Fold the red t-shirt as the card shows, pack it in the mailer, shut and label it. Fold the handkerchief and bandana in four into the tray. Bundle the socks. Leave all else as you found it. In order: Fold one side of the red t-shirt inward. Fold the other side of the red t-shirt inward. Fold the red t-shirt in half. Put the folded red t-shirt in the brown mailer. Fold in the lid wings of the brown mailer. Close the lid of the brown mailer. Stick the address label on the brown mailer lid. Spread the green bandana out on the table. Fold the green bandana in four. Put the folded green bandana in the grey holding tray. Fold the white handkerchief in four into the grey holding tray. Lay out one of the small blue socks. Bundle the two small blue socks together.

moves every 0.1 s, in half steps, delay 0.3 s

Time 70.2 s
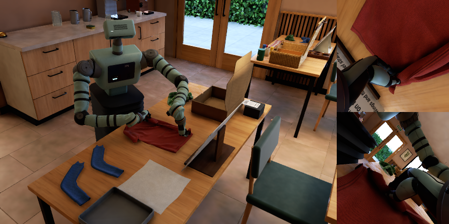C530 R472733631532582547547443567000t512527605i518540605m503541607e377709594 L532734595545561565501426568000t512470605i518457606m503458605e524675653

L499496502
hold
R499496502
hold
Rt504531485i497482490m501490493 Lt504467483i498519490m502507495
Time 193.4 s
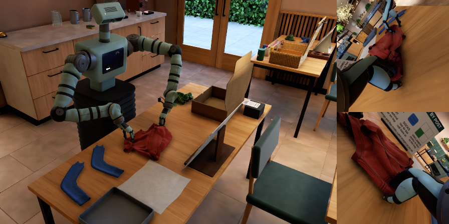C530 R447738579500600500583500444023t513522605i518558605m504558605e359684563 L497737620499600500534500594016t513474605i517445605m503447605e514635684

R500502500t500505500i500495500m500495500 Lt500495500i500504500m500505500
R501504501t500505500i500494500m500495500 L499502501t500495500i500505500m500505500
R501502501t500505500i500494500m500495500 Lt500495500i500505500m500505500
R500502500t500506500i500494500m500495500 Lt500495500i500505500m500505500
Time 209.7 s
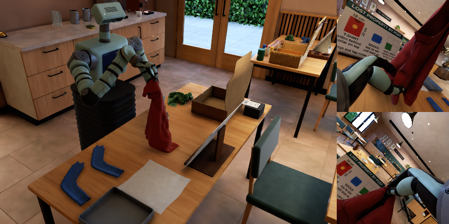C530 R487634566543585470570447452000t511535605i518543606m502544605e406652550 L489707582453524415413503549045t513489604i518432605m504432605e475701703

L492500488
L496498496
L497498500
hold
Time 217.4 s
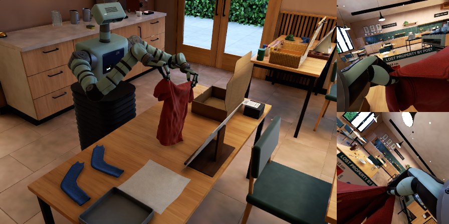C530 R503628556543585470570448452000t511535605i518543606m502544605e413646551 L540659610500578438412530537000t511466605i518459605m503460606e514662714

R516492488500500497500 L524442500516496475500
R518492487499500496500 L524442497516496475500
R519492486 L523440496516496475500
R519492486497500497500 L523438496516496473500
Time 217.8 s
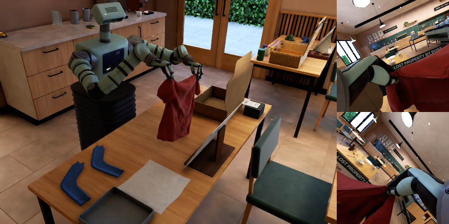C530 R507627553544584469569446452000t511535605i518543606m502544605e415645552 L547647610516584447417540539000t511466605i518459605m503460606e517652710

R519492488497500497500 L523440496516496473500
R518492490497500497500 L519444494516498475500
R516492488499500496500 L515448492514498477500
R513494491 L510458494512498481500
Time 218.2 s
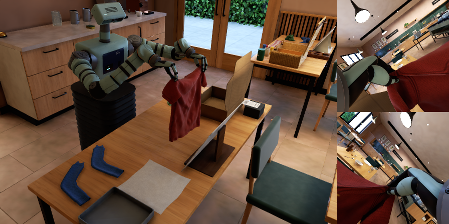C530 R512626549546583468568444453000t511535605i518543606m502544605e417643553 L554634609534585459425551543000t511465605i518459605m503460606e519643704

R506496495499500499500 L506470495508498488500e499476487
R501496499499500499500 L501484499503498492500
Lt507465479
hold
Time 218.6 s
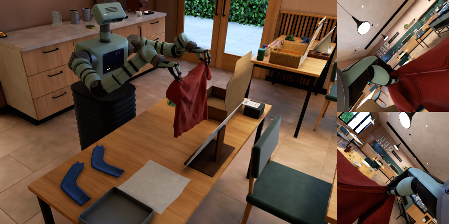C530 R515626547547582468568443453000t511535605i518543606m502544605e418642554 L557626607546583467432556547000t511465604i519459605m503460606e519636700

hold
L499496501
hold
hold
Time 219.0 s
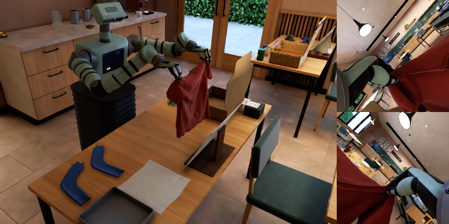C530 R516625547547582468567443453000t511535605i518543606m502544605e418642554 L558625608547582468433557547000t511465604i518460605m503459607e519636700

hold
hold
hold
hold
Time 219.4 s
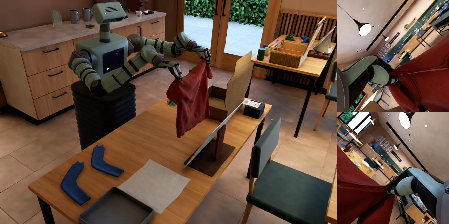C530 R516625547547582468567443453000t511535605i518543606m502544605e418642554 L557625607547582468433558547000t511465604i518460605m503459607e519636700

hold
R500498500 L500498500
R506504495499500499500 L507504496499500499500
R513510488497500497500 L515512492
R519520483496500496500 L525522489497500497500
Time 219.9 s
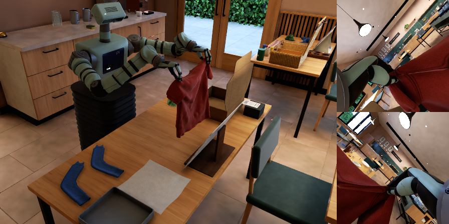C530 R516626547547582468567443453000t511535605i518543606m502544605e418642554 L558625607547582468433557547000t511465604i518460605m503459607e519636700

R522528480496500496500 L529530485496500496500
R521534481498500494500 L525534489496500496500m502515490
R515538487e496514501 L517540493
R503542497 L504542499
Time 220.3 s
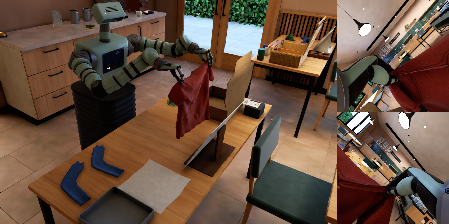C530 R520630543549580466566440455000t511535605i518543606m502544605e419644555 L562630605549581466434559546000t511465604i518460605m503459607e518638698

R491544505 L493544507m502515491
R482546513501500501500 L482548513500500500500
R475548517503500503500 L475548517503500503500
R473546518501500504500 L473546518e498524518
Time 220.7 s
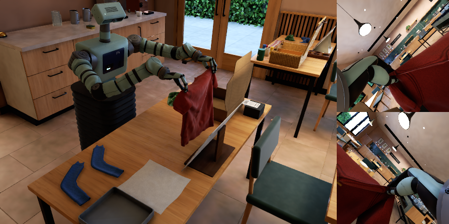C530 R523639541550579465565439455000t511535605i518543606m502544605e417649555 L565639603550580465434561545000t510464604i518460605m502459606e518644700

R473544518501500504500 L473544518501500504500
R472542520504500504500 L472540520502500506500
R469538519504500504500 L470536521504500504500
R469536519504500504500 L469536522504500504500
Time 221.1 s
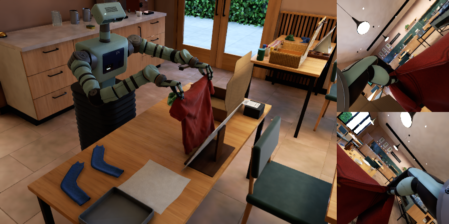C530 R517652545548581466567441454000t511535605i518543606m502544605e412657554 L560652607548581466433559546000t510464604i518460605m503459607e517651705

R468536521504500504500e476520497 L466536522504500504500
R465536523502500506500 L466536522502500506500
R465534523502500506500 L465536523502500506500
R464534526504500504500 L463534525504500504500e495516521
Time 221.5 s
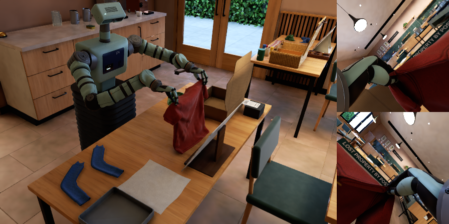C530 R510661550546583469568444453000t511535605i518543606m502544605e406663554 L553661612545583469431555547000t510464604i518460605m503459607e515656709

R463534528504500504500 L463532525505500506500
R462532526504500507500 L462532526505500506500
R460532525504500507500 L462532526505500506500
R462532526505500506500 L462532526504500507500
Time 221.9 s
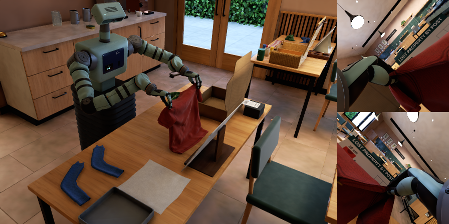C530 R503668554543585470570448451000t511535605i518543606m502544605e401669555 L546668616543585470429552548000t510464604i518460605m503459607e514661714

R462530526505500506500e476516503 L460532527502500506500
R462530526502500506500 L461530529504500504500
R462532526502500506500 L462530526505500506500
R462532526505500506500 L463532525505500506500
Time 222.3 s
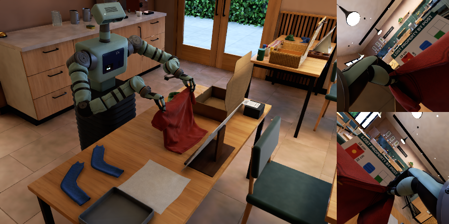C530 R495676560539588473572453450000t511535605i518543606m502544605e395674556 L538676622538588473427547550000t510464604i518460605m503459607e511666719

R463530525504500507500 L463532525504500507500e489514518
R464530526504500507500 L462530526504500507500e490512519
R462532526505500506500 L462530526505500506500
R462532526505500506500 L463530525505500506500
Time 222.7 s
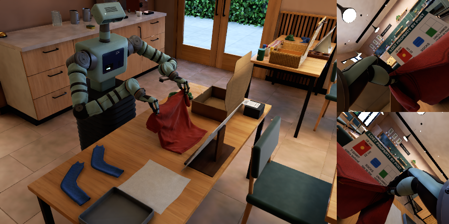C530 R486684566536590476574457449000t511535605i518543606m502544605e389679558 L529684628535590475425543551000t510464604i518460605m503459607e508670724

R463530525504500507500e477514507 L463530525504500507500
R462530526504500507500e477512507 L462530526505500506500
R462530526504500507500e475516511 L462530526505500506500
R462528526505500506500e475516514 L462530526504500507500
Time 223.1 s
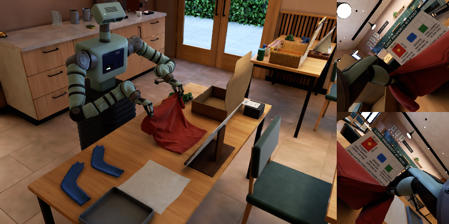C530 R478692572531593479576462448000t511535605i518543606m502544605e383683560 L521692634530593478423537552000t510464604i518460605m503459607e505675728

R462528526504500507500e475514514 L462530526504500507500
R462528526504500507500e475514514 L462528526505500506500
R462528526505500506500e472514514 L462528526505500506500
R460528527504500507500e472514514 L460528527505500506500
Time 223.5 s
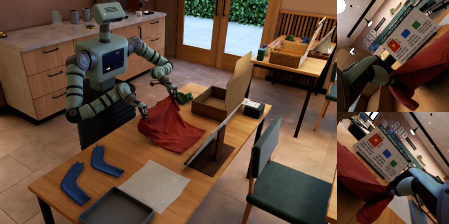C530 R470699577527595482578468446000t511535605i518543606m502544605e376686563 L513699640526595481422532554000t510464604i518460605m503459607e501679733

R460528527504500507500e475512514 L460526527507500507500
R462526526507500507500e474510515 L460526527505500509500
R462526526505500509500e474510515 L460528527505500509500
R459526529505500509500e474510515 L460526527505500509500
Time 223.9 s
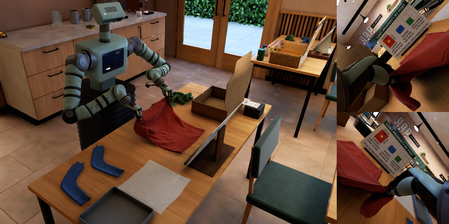C530 R461706583522596485580474446000t511535605i518543606m502544605e370689566 L504706646521597485420526555000t510464604i518460605m503459607e496682736

R459526529505502509500e474510515 L460524527504500507500
R460524527505500509500 L460522527507500507500
R460522527507500507500 L460522527507500507500
R462520526507500507500 L462522526505500509500
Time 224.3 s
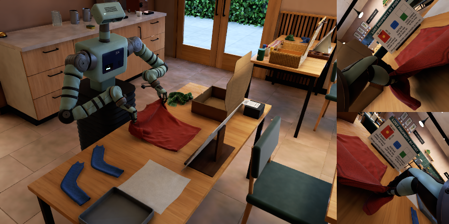C530 R452712590516598489581481445000t511535605i518543606m502544605e363692570 L495713652515598489419519556000t510464604i518460605m503459607e491685741

R466516522504500507500 L465518523504500507500e485506513
R473514518502500506500 L473512518504500504500e491504508
R482510513502500506500 L482508513504500504500e491504505
R490502506 L490502506e494502502
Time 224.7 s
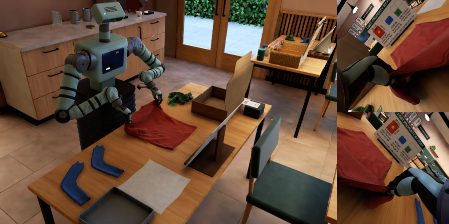C530 R444717595510599493582488444000t511535605i518543606m502544605e357693573 L486718658509599493418512556000t510464604i518460605m503459607e487687745

hold
L499498501
hold
hold
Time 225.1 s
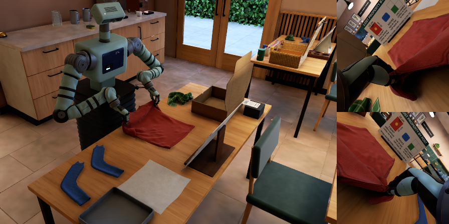C530 R440720598507600495582491444000t511535605i518543606m502544605e356694574 L483720660507600495418509556000t510464604i518460605m503459607e485688746

hold
hold
hold
hold
hold
hold
hold
hold
hold
hold
Li496523486
hold
hold
hold
hold
Lm502516490
hold
hold
hold
hold
hold
hold
hold
hold
hold
hold
hold
hold
hold
hold
hold
hold
hold
hold
Li496523486
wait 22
B494500500
B482500500
B472500500
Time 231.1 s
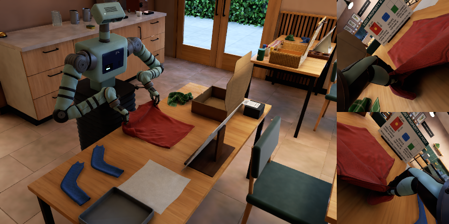C530 R440720598507600495582491444000t511535605i518543606m502544605e356694574 L483720660507600495418509556000t509464604i518461605m502458608e485688746

B472500500
B483500500
hold
hold
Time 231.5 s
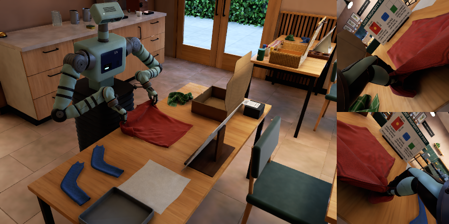C530 R433720603507600495582491444000t511535605i518543606m502544605e347694580 L476720665507600495418509556000t509464604i518461605m502458608e477688752

hold
hold
hold
hold
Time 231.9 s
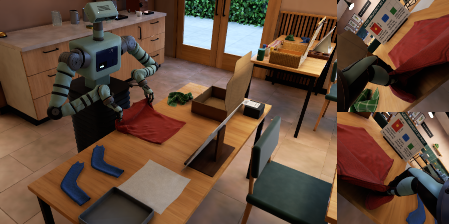C530 R432720604507600495582491444000t511535605i518543606m502544605e347694581 L474720666507600495418508556000t509464604i518461605m502458608e476688752

hold
hold
hold
hold
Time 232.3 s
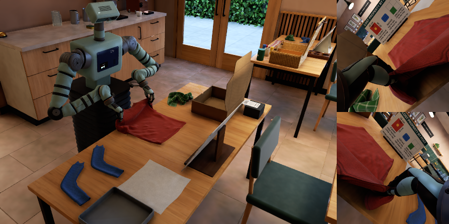C530 R430719605507600495582491444000t511535605i518543606m502544605e346694581 L473720667507600494418509556000t509464604i518461605m502458608e476688752

hold
hold
hold
hold
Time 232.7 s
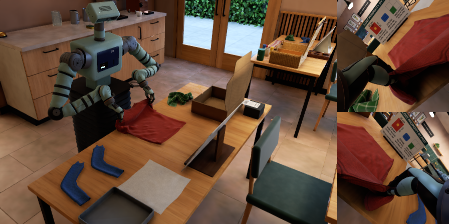C530 R431720604507600495582491444000t511535605i518543606m502544605e346694581 L474720666507600495418509556000t509464604i518461604m502458608e476688752

R506492498501498501500 L504492496501502501500
R510484494501494501500 L510484494501506501500
R518478490501492504500 L518478490503508503500
R525472486502490506500 L523472487504512504500
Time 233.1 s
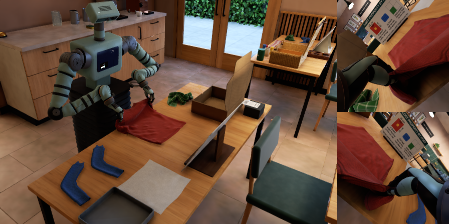C530 R431719604507600495582491444000t511535605i518543606m502544605e347694580 L474720666507600495418508557000t509464604i518461604m502458608e477688752

R529470485504486504500 L529468482504514504500
R532468482504484504500 L532466479504516504500
R532466479502484506500 L534466481504516504500
R532466479502482506500e538468461 L531466481504518504500
